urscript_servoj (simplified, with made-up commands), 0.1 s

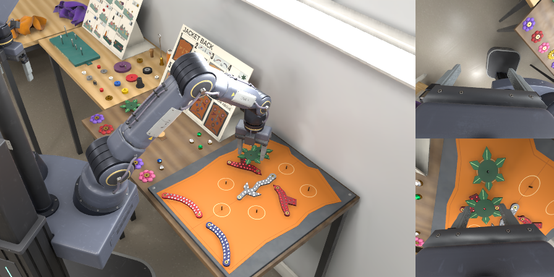R joints 43 29 -1 88 -18 51 -28, 385 -538 72, 0 0 -100, -9 -100 0, 68. L joints -22 -4 -24 110 -22 74 5, 340 300 259, 0 0 -100, 0 -100 0, 110. Torso joints 502. Base. Camera -645 -695 1086, 71 21 -68, 29 -96 0
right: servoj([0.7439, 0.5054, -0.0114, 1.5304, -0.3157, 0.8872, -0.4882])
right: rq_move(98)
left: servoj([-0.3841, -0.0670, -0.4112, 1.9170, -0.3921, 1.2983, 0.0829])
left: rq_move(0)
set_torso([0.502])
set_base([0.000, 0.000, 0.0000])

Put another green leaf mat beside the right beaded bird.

right: servoj([0.8424, 0.5488, -0.0064, 1.4003, -0.2774, 0.9421, -0.6192])
right: rq_move(121)
left: servoj([-0.3843, -0.0667, -0.4108, 1.9170, -0.3928, 1.2984, 0.0837])
set_base([0.000, 0.000, 0.0002])
